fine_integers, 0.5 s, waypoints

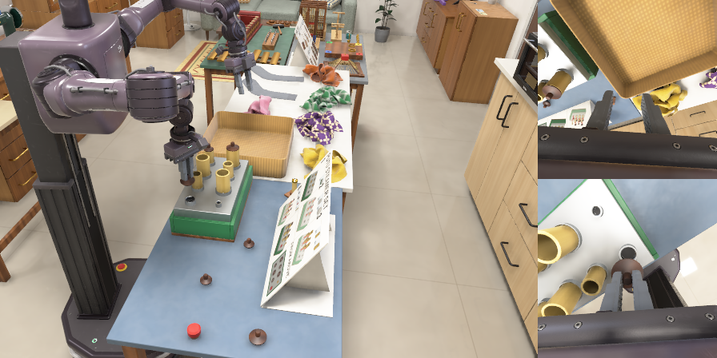R 322 -104 207, 0 0 -100, -63 -78 0, 12. L 483 308 306, 20 -17 -96, 65 76 0, 36. Base. Camera 537 -1143 937, 2 81 -58, 100 -1 3
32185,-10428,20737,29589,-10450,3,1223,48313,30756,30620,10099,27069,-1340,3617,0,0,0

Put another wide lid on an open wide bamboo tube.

34389,695,23441,29634,-10449,-23,776,48290,30774,30603,10102,27067,-1351,3617,1,-3,1
